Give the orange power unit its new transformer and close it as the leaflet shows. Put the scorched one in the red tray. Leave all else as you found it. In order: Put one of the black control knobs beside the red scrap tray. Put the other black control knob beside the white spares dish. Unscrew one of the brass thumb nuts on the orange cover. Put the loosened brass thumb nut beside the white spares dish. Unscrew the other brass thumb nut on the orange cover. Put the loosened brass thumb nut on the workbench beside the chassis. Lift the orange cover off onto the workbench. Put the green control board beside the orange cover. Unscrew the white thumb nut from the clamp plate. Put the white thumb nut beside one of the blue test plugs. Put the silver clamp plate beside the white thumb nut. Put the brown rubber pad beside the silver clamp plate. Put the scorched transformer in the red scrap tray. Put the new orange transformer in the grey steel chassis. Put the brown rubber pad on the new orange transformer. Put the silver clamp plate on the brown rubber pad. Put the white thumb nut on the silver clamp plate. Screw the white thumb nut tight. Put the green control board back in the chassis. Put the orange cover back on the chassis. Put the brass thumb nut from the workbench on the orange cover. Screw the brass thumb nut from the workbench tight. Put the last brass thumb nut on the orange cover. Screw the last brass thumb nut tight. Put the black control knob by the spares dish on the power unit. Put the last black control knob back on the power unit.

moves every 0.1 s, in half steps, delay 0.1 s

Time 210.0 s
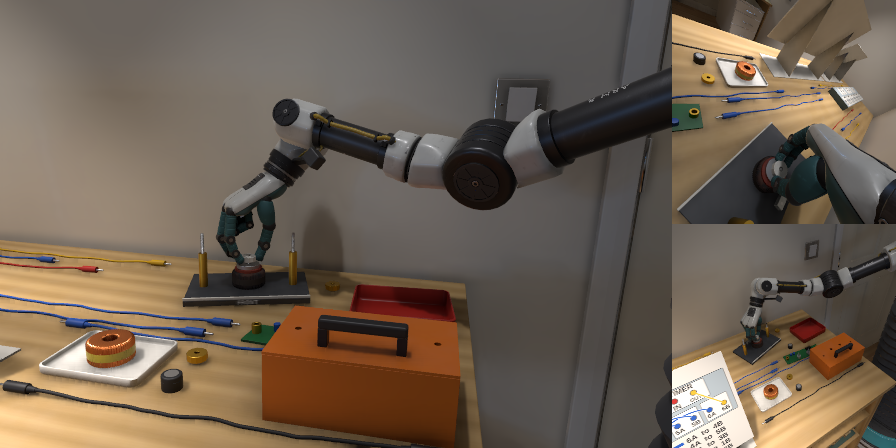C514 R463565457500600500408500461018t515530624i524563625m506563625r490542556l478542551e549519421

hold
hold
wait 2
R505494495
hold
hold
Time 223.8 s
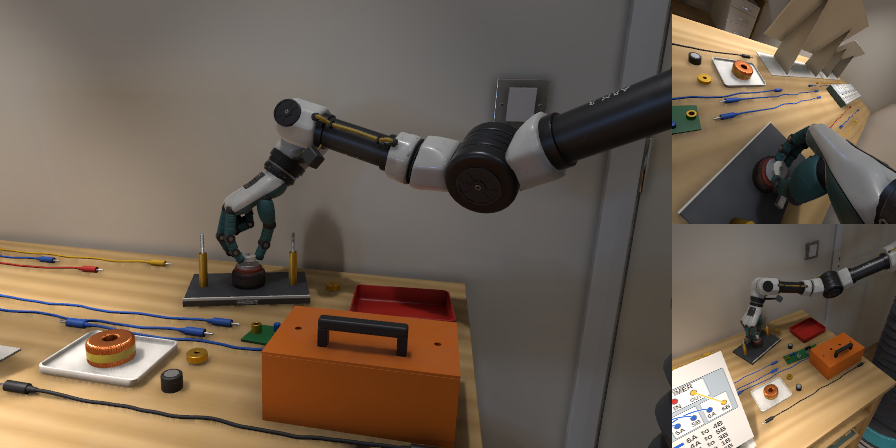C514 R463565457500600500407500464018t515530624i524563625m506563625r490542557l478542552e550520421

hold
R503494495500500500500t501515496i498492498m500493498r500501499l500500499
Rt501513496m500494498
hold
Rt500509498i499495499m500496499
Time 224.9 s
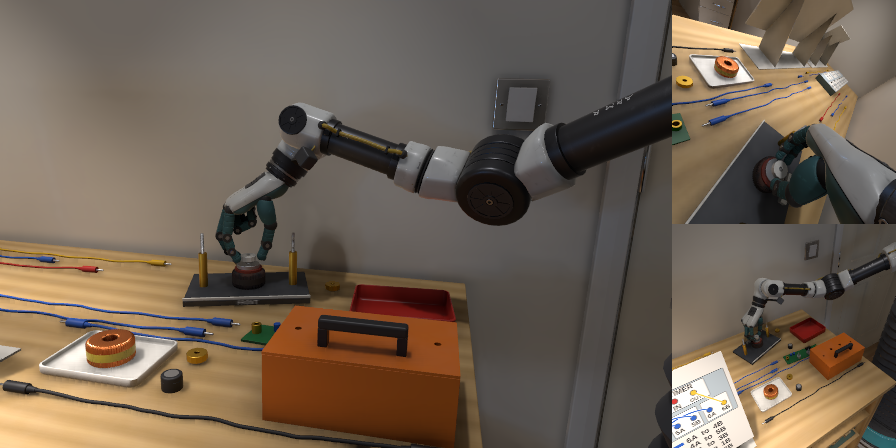C514 R463565457500600500401500489027t515526625i524568626m506568626r490543556l478542551e554526422

R501496494500594502500l501498505
R501496496500602500500r500497504l500499504
R502496498500610500500r500499505l500499506
R500496498500620500500r500499505
R502496498502622500500r500500504
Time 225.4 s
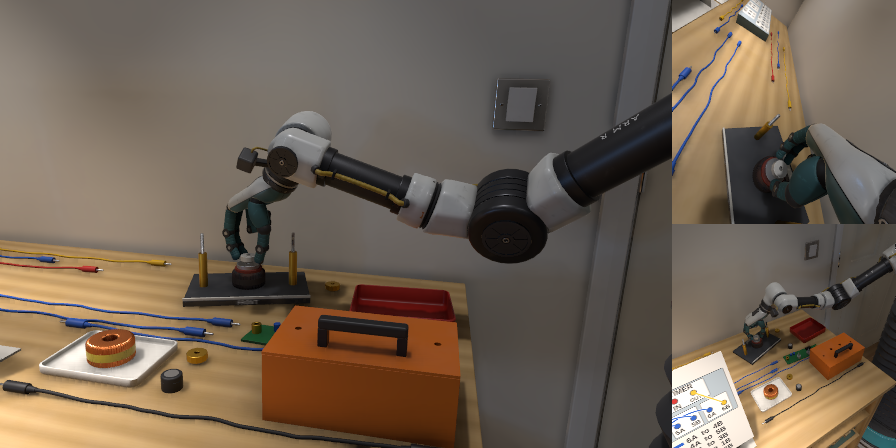C514 R463565457499600499425500566028t515525625i524569626m506568626r490540562l478539557e556536414

R501496496502612498500
R501496496502596498500r500500501l501500501
R502494498502584498500r500500501
R504494497500560498500
R503494495500530500500
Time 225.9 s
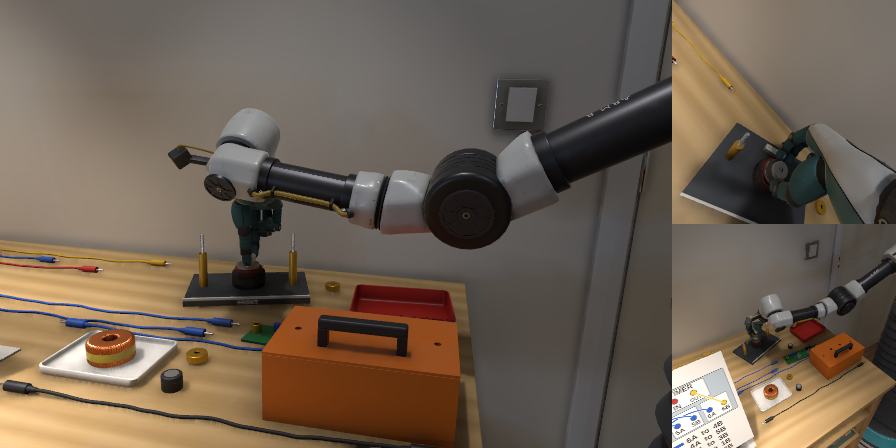C514 R463565457500600500499500600029t515525625i524569626m506568626r490540566l479539560e539528399

hold
hold
hold
R504496497500498500500t500507500i500493500m500494500
R504496497500496500500
R504496497500494500500t500507499i500493499m500494499
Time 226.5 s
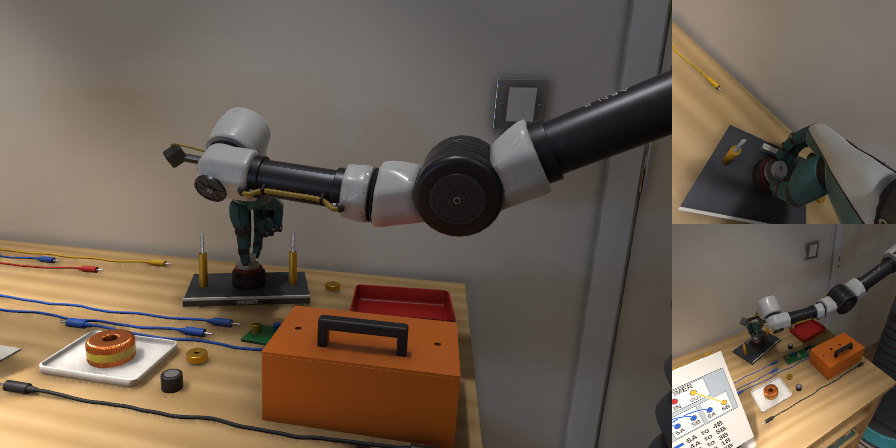C514 R463565457499600500506500600026t515526625i524567626m506567626r490540566l479539560e535524397

R504496497500488500500i499496499m500497499
R504496497500464500500t501512497i498493498m500495498r500500498l500501498
R504496497500436500500t502518494i498490497m500492496r500500497l500500497
R504496497500410500500t502520493i498489496m499490495r500500497
R502496500500392500500m499491496r500500497l501500497
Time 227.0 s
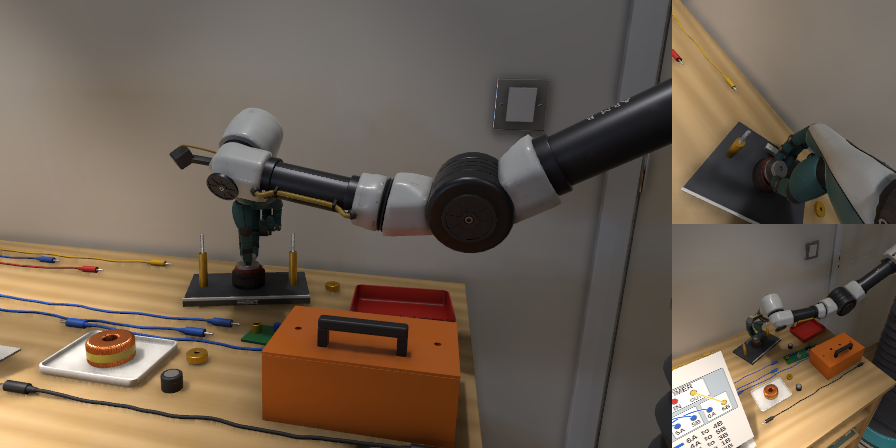C514 R463565457500600500483500599019t515530625i524564626m506564626r490540564l479539558e541531400

R502496500500382500500r500500497
R502494498500378500500t501518494r500500497l501501498
R502494498500382502500r500500497l500500498
R502494498500390502500
R502494498498400502500t500518494r500501497l500500498
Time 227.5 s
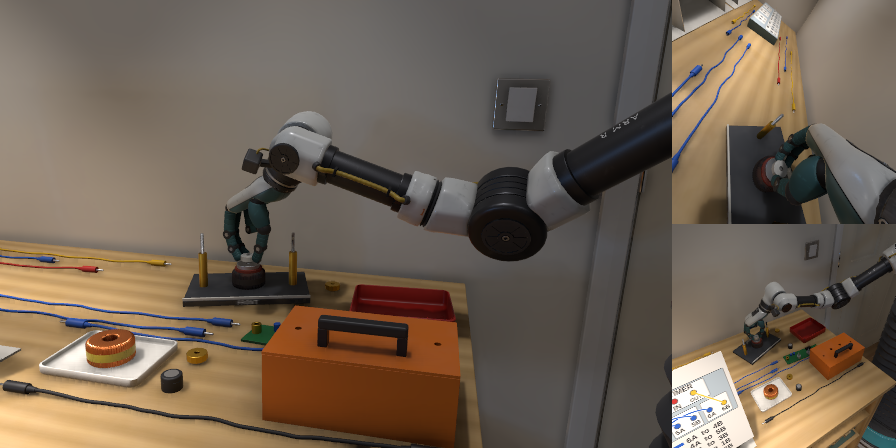C514 R463565457501600501410501544018t515531624i524564626m505563625r490540560l479540554e557535416

R502494498498412500500
R502494498498420500500
R502494500500426500500r500501499l500501499
R504494497500448502500
R503494495500474502500
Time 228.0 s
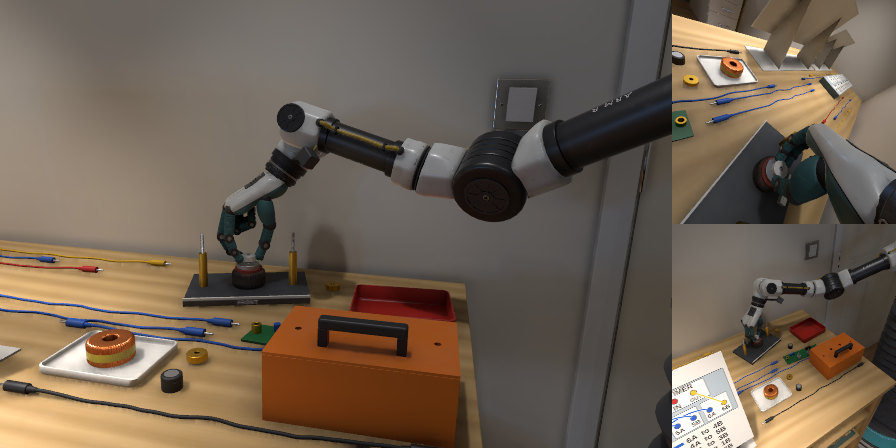C514 R463565457501600500404501472018t515530624i524563625m505563625r490541557l479540552e551523422

Rm501493497r499501499l500501499
hold
hold
hold
Rt500517495i499491498m500493498r500501500
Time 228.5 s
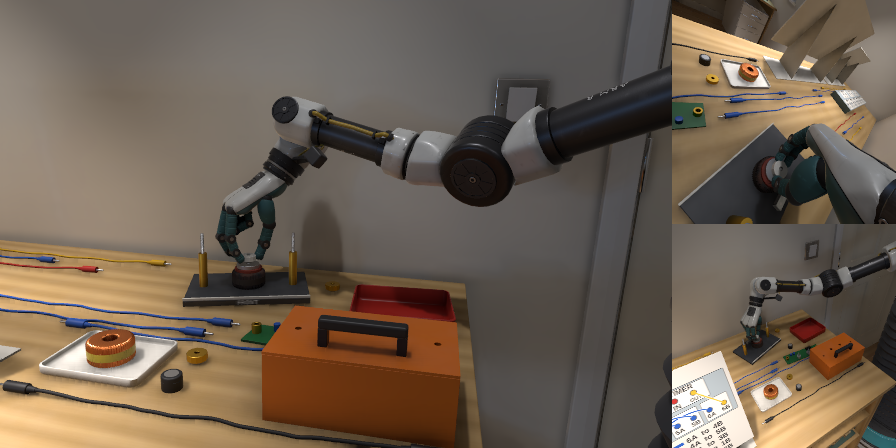C514 R463565457500600500408500461018t515530624i524563625m506563625r490542556l478541551e549519421

Rt500513496i499493498m500495498
R505494495
hold
Rt501515496i499493498m499494498
Rt502517495i499492497m499492497
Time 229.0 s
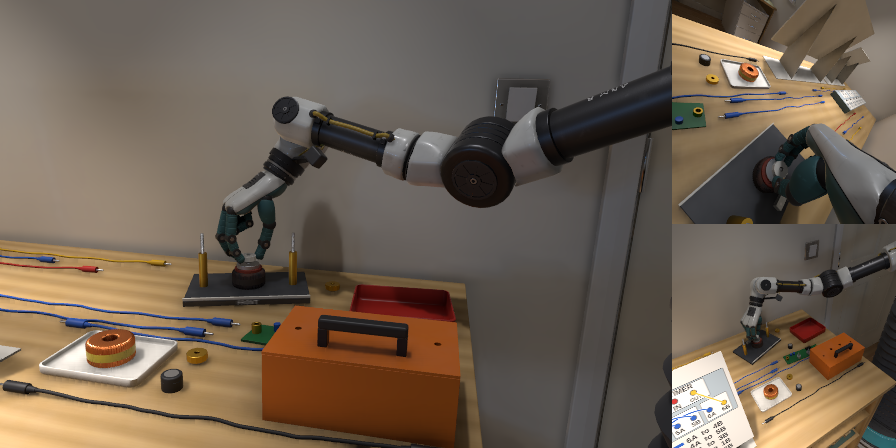C514 R463565457500600500408500461019t513530624i524563625m507564625r490543556l478541551e549520421

Rt502516496i499492498m500493498
Rt501509498i499495499m500496499
R503494495500502500500t500501500i500499500m500499500
R504494497500516500500t500498500i500502500m500502500
R504494497500542500500t500496500i500504500m500504500
R504496497500566500500i500504500
R503496495500582502500
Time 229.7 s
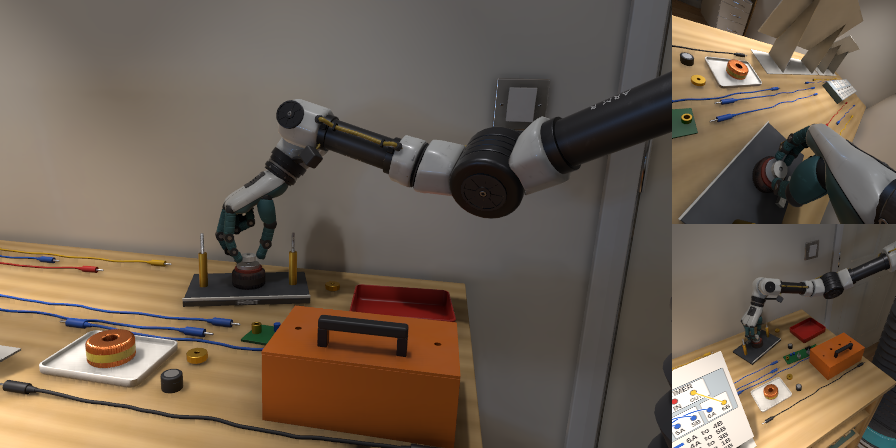C514 R463564457500600500402500478025t513527625i524566626m506567626r490543556l478541551e552523422

R501496496500590502500t501499500r500498504l500499504
R501496496500594500500i499501500r500499504l500499503
R501496496500604500500t501499500r500498507l501498505
R501496496500614500500l500500503
R499496496500620500500t501500500r500499505l500500503
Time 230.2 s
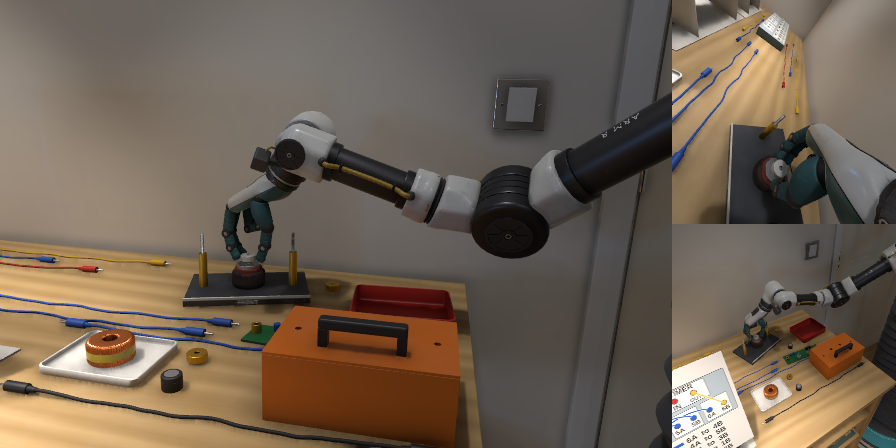C514 R464564457500600500416500554028t514525625i524569626m506568626r490541562l478540555e558535416

R500496498502620500500r500500502l500500502
R501496496502610498500r500500502
R503496495502598498500l501500501
R503494495502582498500l501500501
R504494497502550498500
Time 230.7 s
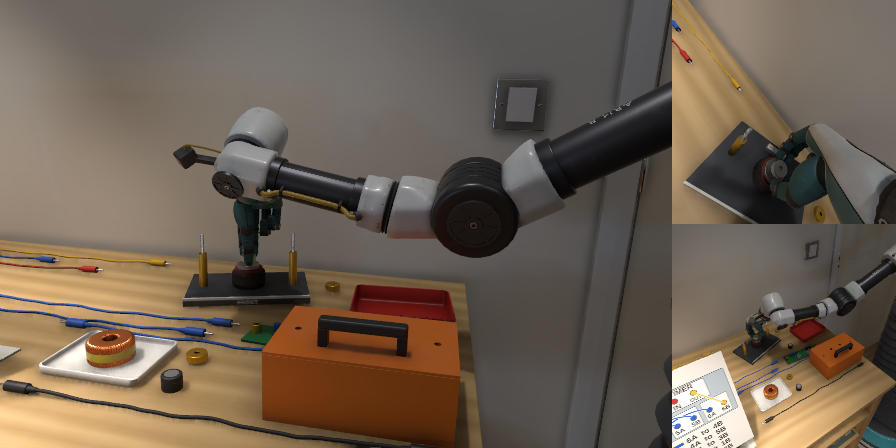C514 R463565457499600500491500600028t515525625i523569626m506568626r490540566l478540558e541531400

Rl500499501
hold
hold
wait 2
R502498498
hold
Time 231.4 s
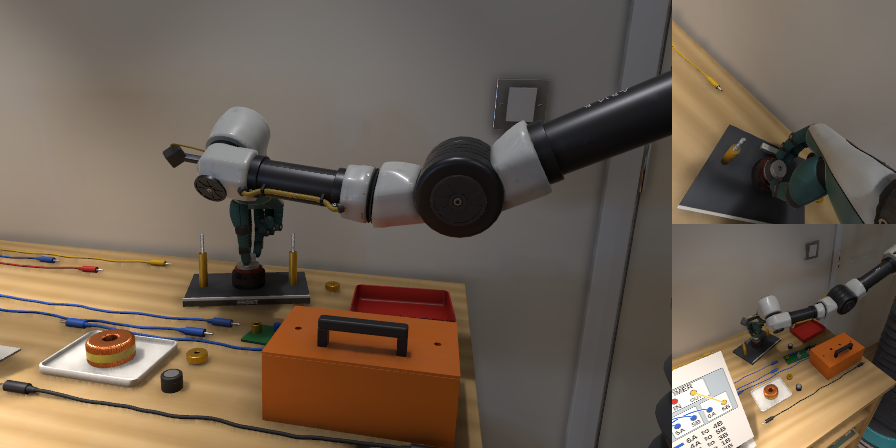C514 R463564457500600501506499600028t515525625i523569626m506568626r490540566l478539559e535524397

R502498500
hold
hold
hold
R502494498500498502500t500506500i500494500m500494500
R502494498500496502500
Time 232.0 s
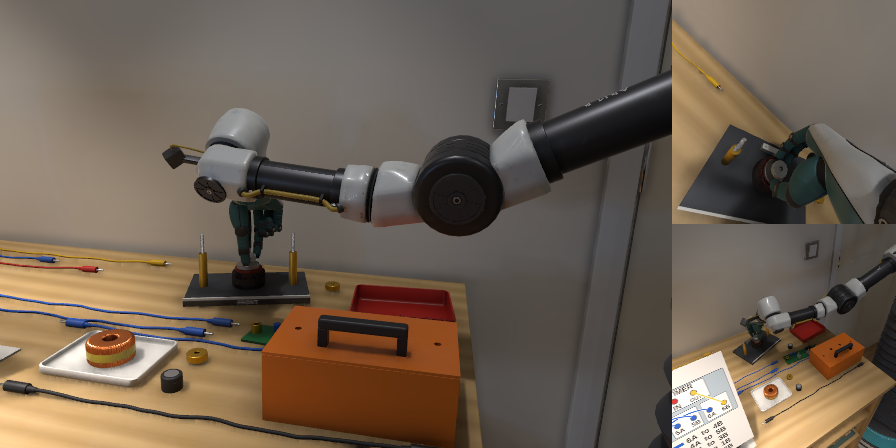C514 R463565457500600500506499600028t515525625i523569626m506568626r490540566l478539559e535524397

R504496497500494500500t500505500i500493500m500494500
R504496497500490500500t500503499i500497499m500498499
R502498498500464500500t501511497i499494498m500495497r500500498l501501499
R502498498500436500500t501518494i499491497m500492496r500500497l501500497
R504496499500410500500t502519494i499490497m500491496r500500497l501500497
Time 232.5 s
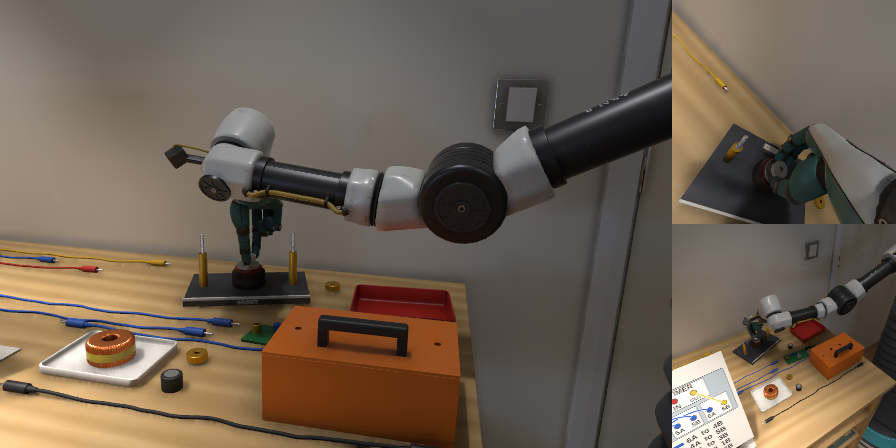C514 R463565457500600500495500600020t515529625i524564626m506564626r490540566l479539559e538527398

R504496499500394500500r500500497l501500497
R502496500500384500500t501518494i498491497r500500497
R502496498500378500500r500500497l500500498
R502494498498382500500
R502494498498392502500r500501497l500500498
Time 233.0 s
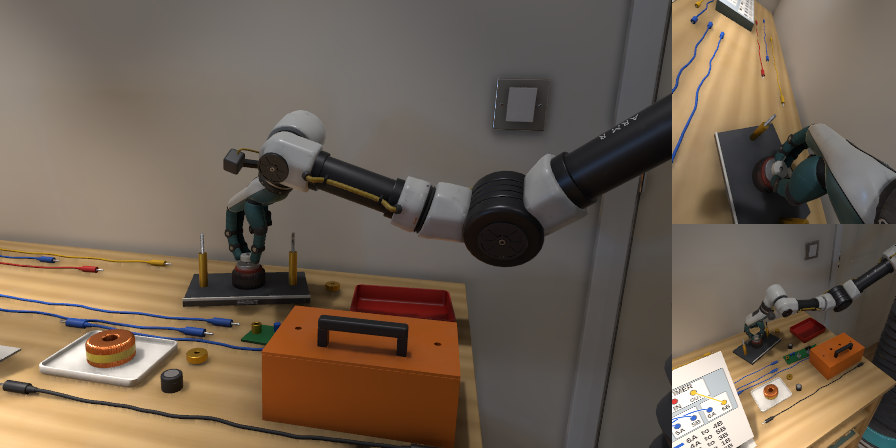C514 R463565457501600501420500560018t516530624i524563625m506563625r490540561l479539555e555536412

R502494500498402502500
R502494498498412502500
R502494500500420500500r500501498l500501499
R502494500500426500500
R504494497500450500500
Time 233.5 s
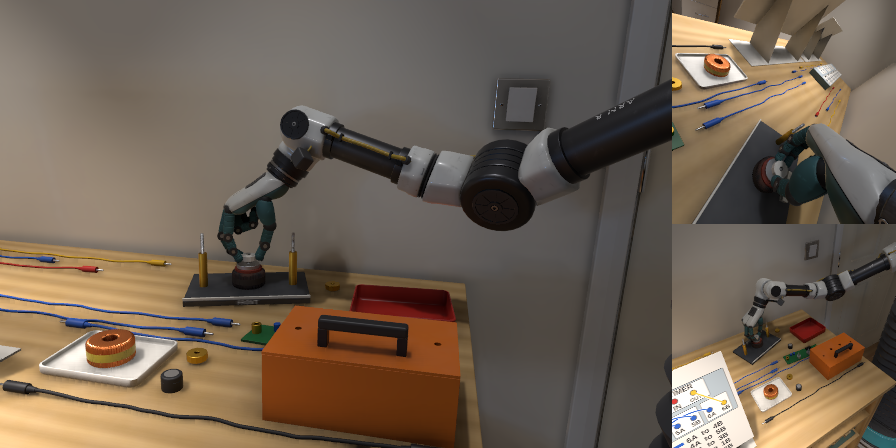C514 R463565457500600500401500484018t516530624i524563625m506563625r490541558l479540553e554526422

R503494495500474502500t500518494r499501499l500501499
hold
R504494497500500500500
hold
hold
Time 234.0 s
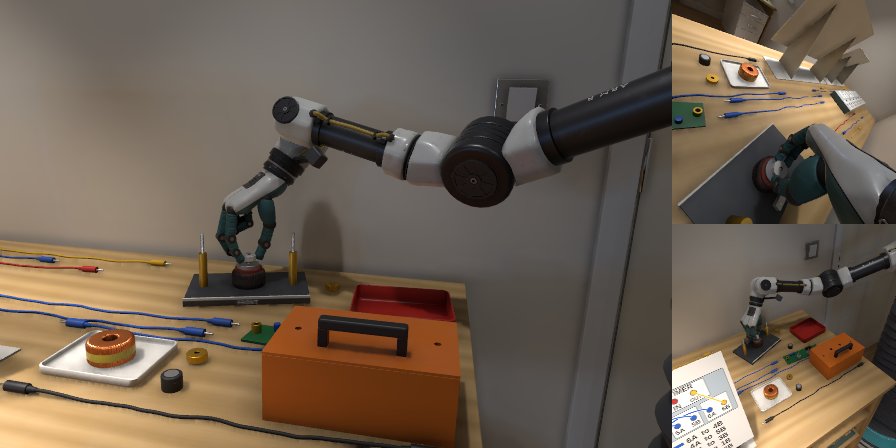C514 R463565457500600500408500461018t516530624i524563625m506563625r490542556l478541551e549519421

R503494495500502500500t500511497i499494498m500495498
R504494497500508500500t500502500i500499500m500499500
R504494497500534500500t500498500i500502500m500502500
R504496497500560500500t500497500i500504500m500504500
R503496495500582500500t500497500i500504500
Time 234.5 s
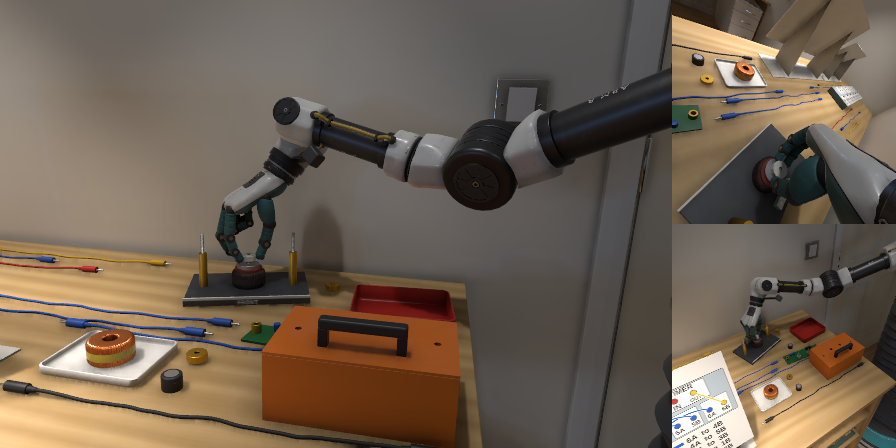C514 R463565457500600500405500470021t516528625i524564626m506564625r490542556l478541551e551522422

R503496495500590502500t500498500
R501496496500596502500m500501500r500498503l501498502
R501498496500600500500m500501500r500498506l501498505
R499498496500604500500r500500505l501498505
R499496496500606500500r500500503
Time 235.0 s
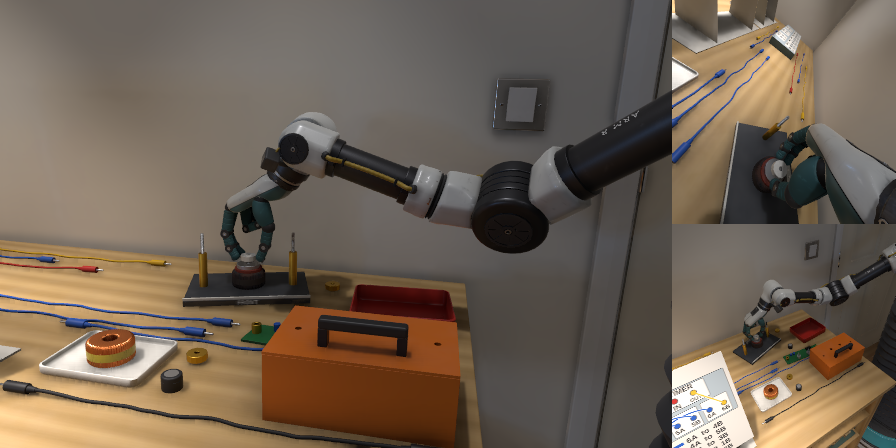C514 R464565457500600500409500542027t516525624i524568626m506568625r490540559l479539554e558535417

R502496498502606500500r500500502l500500502
R502496498502604498500r500500502l500500502
R501496496502598498500t499500500r500500502
R501496496500588498500r500500502l501500502
R503496495500578498500r500500502
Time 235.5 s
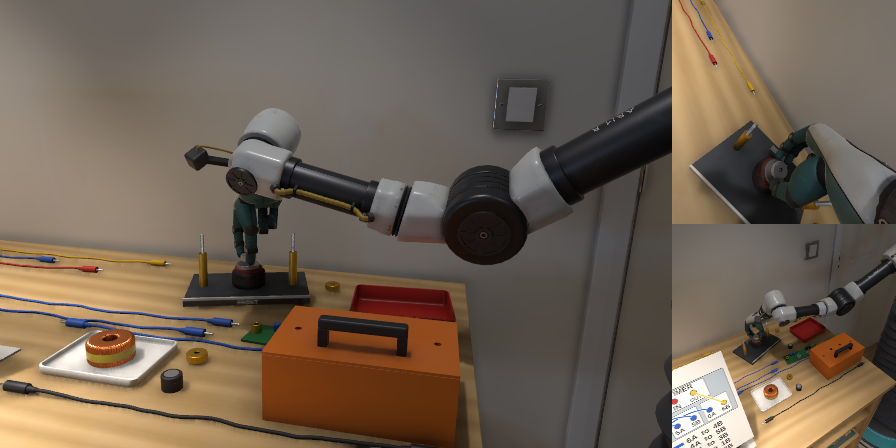C514 R463565457499600500474500597028t515525624i524568626m506568625r490541564l478539558e543532401

R504494497500552498500
R504494497502526500500
R506496497502506500500
hold
hold
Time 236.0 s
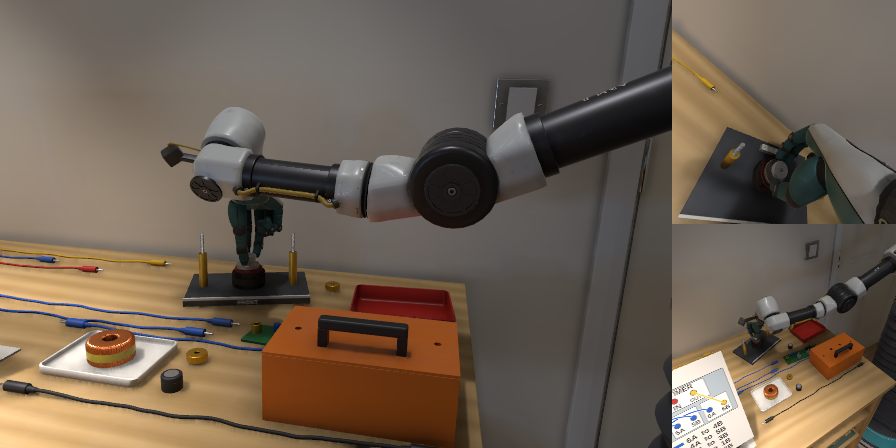C514 R463565457500600501512500599028t515525624i524568626m506568625r490541566l479539560e534522396

R502496498500498500500t500505500i499494500m500495500
R502496498500496500500
R502496498500494500500t500505500i500494500m500495500
R504496497500488500500i500497499m500499499
R504496497500466500500t501510497i499495498m500496498r500500499l500501498
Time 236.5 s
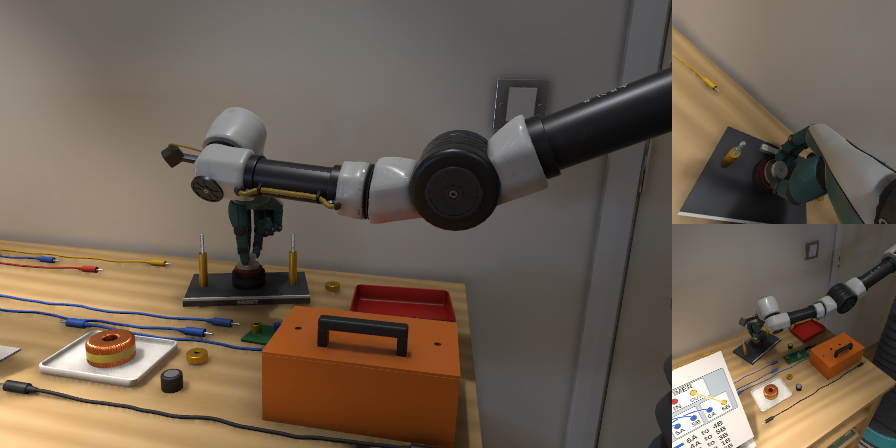C514 R463565457500600501509499600021t515528625i524564626m506564626r490541566l479539560e534522396

R504496497500440500500t502517495i498492497m500493497r500500497l500500497
R504496497500414500500t502519494i498490497m500492497l501500497
R504496499500396500500i499489497m500491497r500500497l501500497
R502496500500384500500t501518494r500500497
R502496498500378500500l500500498
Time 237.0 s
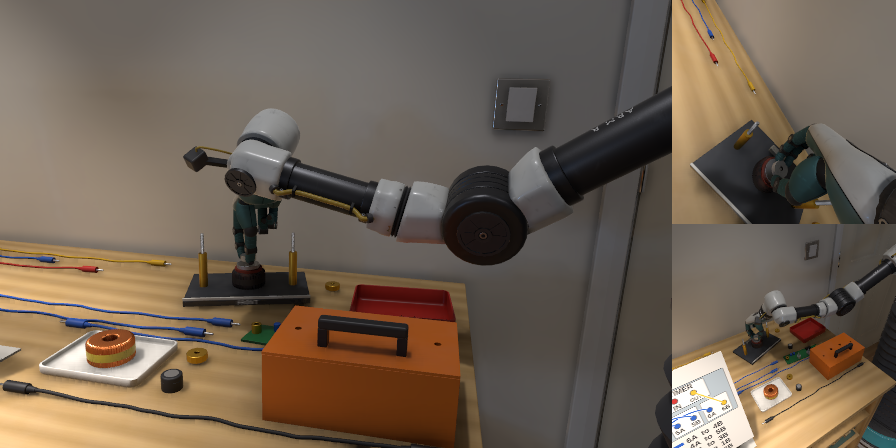C514 R463565457500600500457500590018t516530624i524563625m506563625r490540562l479539556e547535404

R502496498498382500500r500500497l500500498
R502496498498390502500
R502496500498404502500r500501497l500501498
R502496500498440502500
hold
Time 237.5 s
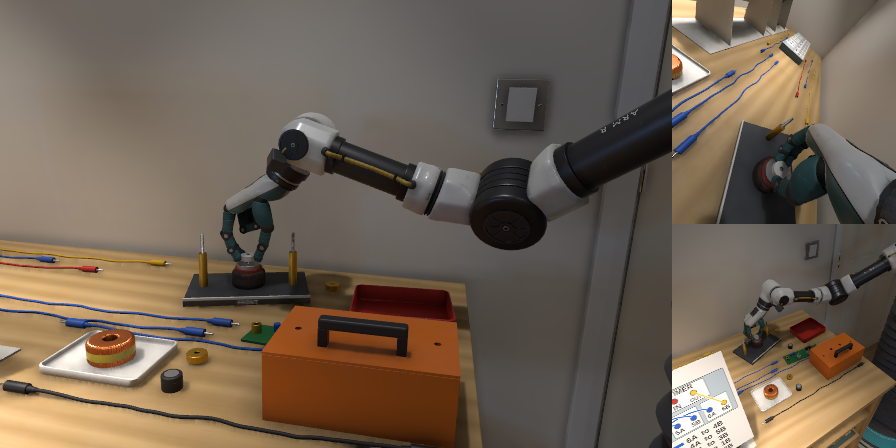C514 R463565457500600501402500519018t515530624i525562625m506563625r490541558l479539553e558532420

Ri498491497r500501499l500501499
hold
hold
R504490497t501517495i498492497m500493497r500501499l500501499
R504484497t501515496i498493498
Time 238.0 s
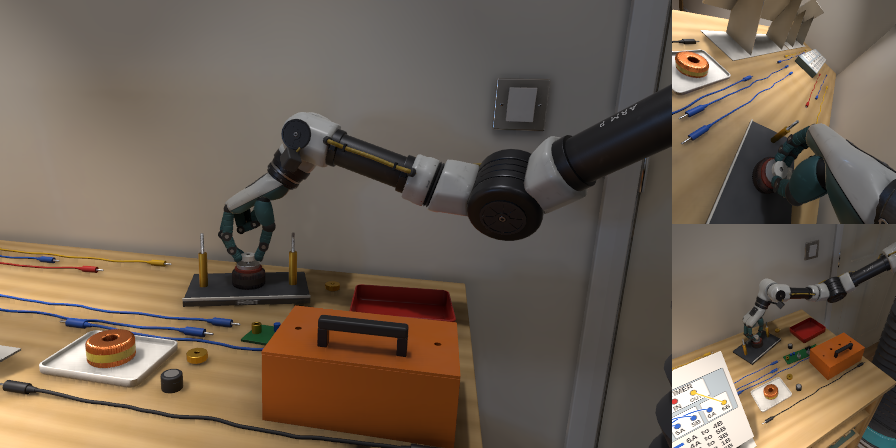C514 R463565457500600500400500508018t515530624i524562625m506563625r490542557l478541551e558531421

R504478497t501514496m500494498
R502476498t502513496
R502478498i499493498
hold
Rt501512497
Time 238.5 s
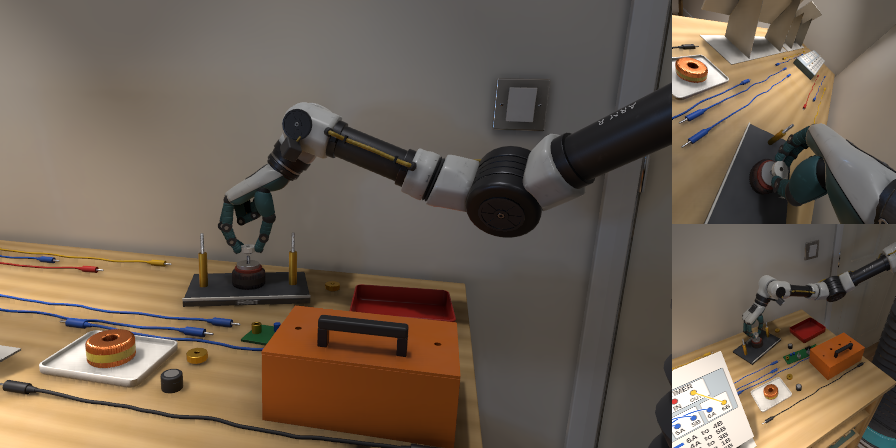C514 R463561457500600500400500508019t515530624i524563626m506564625r490543556l478542551e558530422

hold
hold
R504498485500494500500i499494498m500494498
R505500467500488500500
R507510434502478500500
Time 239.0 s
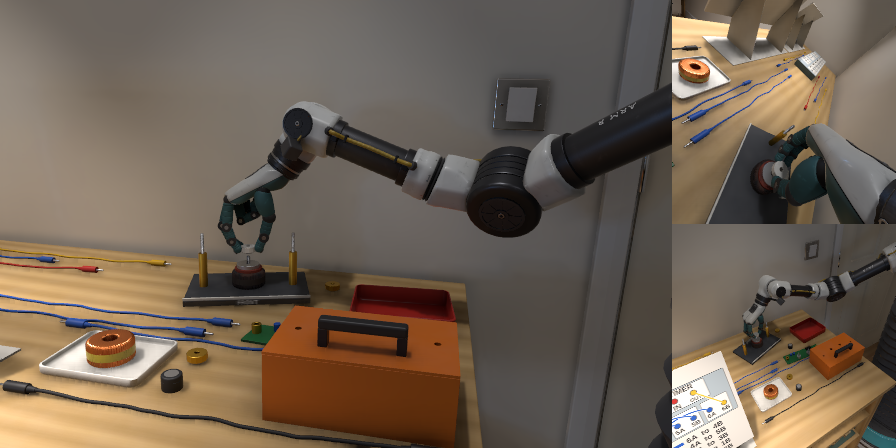C514 R463561456500600500400500506019t515529624i524563625m507564625r490543556l478542551e558530422

R509520408502468500500t502512497
R509534396500462500500
R508542400498462500500
R508544426498470500500
R506538457500480500500
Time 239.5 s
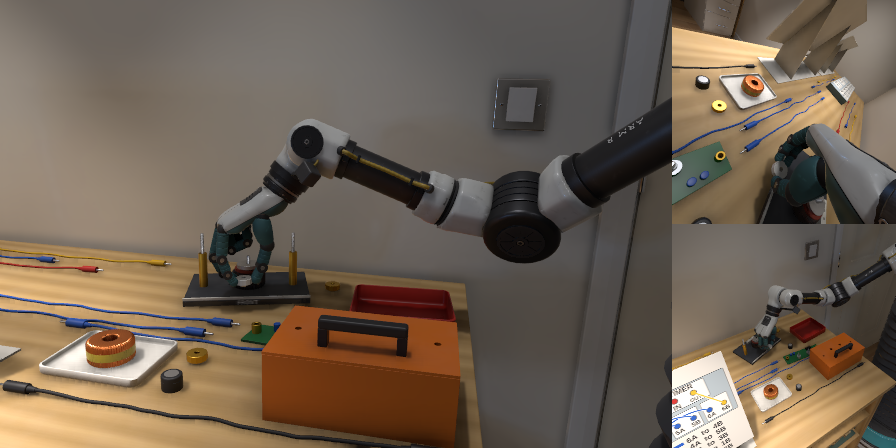C514 R465569434500600500402500479019t515529624i524563625m507564625r490543556l478542551e562538418

R504534483500490500500
R503532492
R502526498
R502520498
R502510500
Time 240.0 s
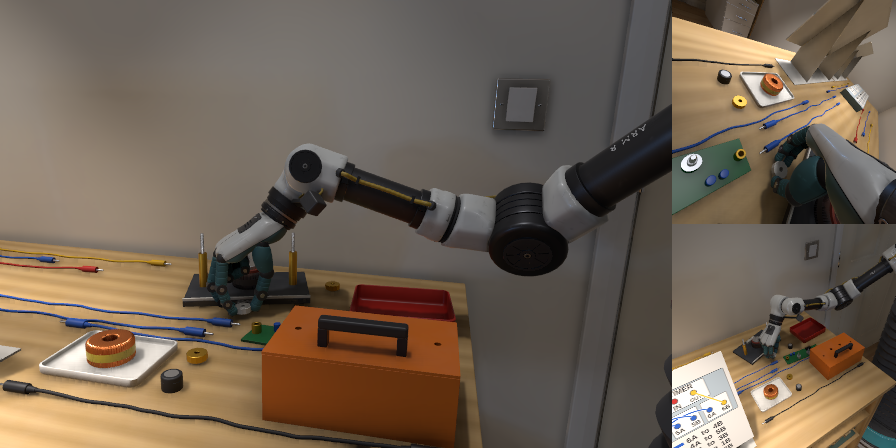C514 R465577431500600500404500473019t515529624i524563625m507563625r490543556l478542551e563541415

R502502498
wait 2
Rt501506498i499497499m500497499
Rt501500500i500500501m500499500
Rt500498500i500502500m500502500
Rt500496500i500504500m500505500
Rt500496500i500505500m500505500
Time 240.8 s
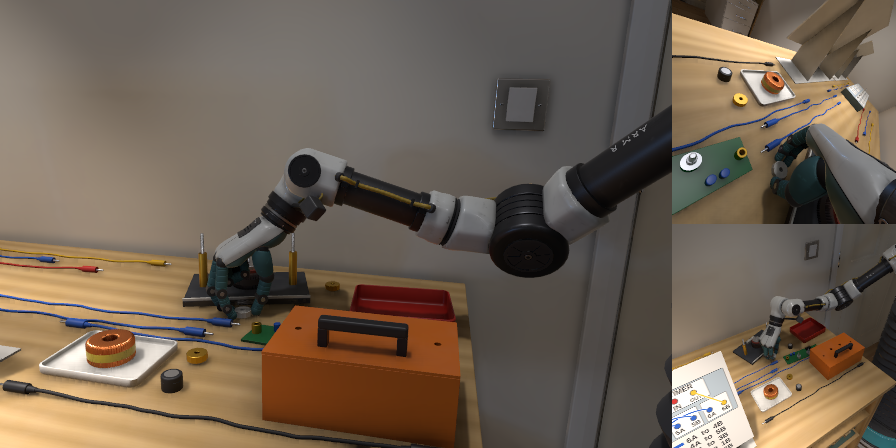C514 R465578431500600500404500473021t516527624i524563626m507564625r490543556l478542551e563541414

Ri500504500
Rt500497500i500503500
Rt500497500i500503500
hold
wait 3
R502484498t500492500i500509500m500508500r500500503l500498504
